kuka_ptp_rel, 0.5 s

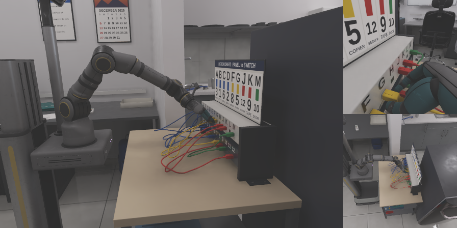R joints 36 36 45 96 85 -54 -17, 629 -117 146, 70 0 -72, 0 -100 0, 10, tips 13 23 104, 13 55 105, 5 37 63. Torso joints 485. Base. Camera 366 -1004 394, 10 97 -23, 99 -11 -3

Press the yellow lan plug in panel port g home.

PTP_REL {A1 -1.31, A2 1.60, A3 0.08, A4 -2.61, A5 2.49, A6 -2.52, A7 0.02}
GRIP(4.4)
SET_thumb({thumb_x 0.2, thumb_y -2.2, thumb_z 0.1})
SET_index({index_x 0.6, index_y -4.5, index_z 0.2})
